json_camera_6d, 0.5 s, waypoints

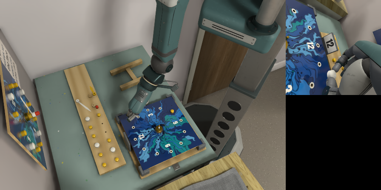R -34 75 899, -24 49 84, -53 65 -54, 6, tips 17 32 106, 18 62 108, 6 44 68. Base. Camera 840, -1 -60 -80
{"arm": {"position": [-0.034, 0.075, 0.899], "rotation": [0.810, 0.577, -0.105, -0.535, 0.652, -0.537], "gripper": 0.006, "thumb": [0.017, 0.032, 0.106], "index": [0.018, 0.062, 0.108], "middle": [0.006, 0.044, 0.068]}, "base": [0.000, 0.000, 0.000]}

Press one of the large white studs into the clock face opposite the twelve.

{"arm": {"position": [0.102, 0.077, 0.896], "rotation": [0.901, 0.433, 0.001, -0.348, 0.725, -0.595], "gripper": 0.003, "thumb": [0.017, 0.034, 0.106], "index": [0.018, 0.060, 0.106], "middle": [0.006, 0.044, 0.068]}, "base": [0.000, 0.000, 0.000]}
